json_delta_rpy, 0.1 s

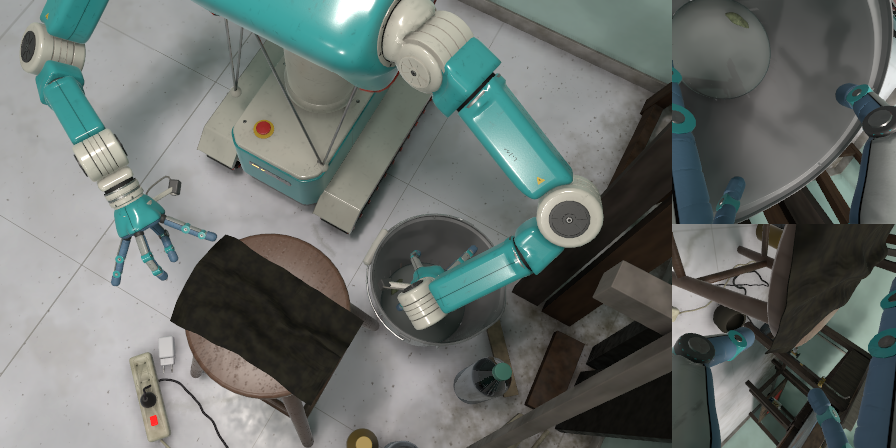R 572 34 486, 40 74 -54, 51 31 80, 66, tips 0 -40 123, 94 0 110, 0 39 123, -96 0 108. L 299 448 286, -50 0 -86, -32 -93 19, 107, tips 0 60 123, 96 0 109, 0 -60 123, -96 0 109. Camera 683 437 1586, -28 -16 -95, -50 86 0

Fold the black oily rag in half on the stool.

{"right": {"position": {"x": 3.5, "y": 0.3, "z": -1.5}, "grip": 0.54}, "left": {"position": {"x": 13.0, "y": 0.7, "z": 24.6}, "rotation": {"roll": -0.5, "pitch": -0.4, "yaw": 1.0}, "grip": 0.74, "middle": {"middle_x": 0.0, "middle_y": 3.6, "middle_z": 0.7}}}
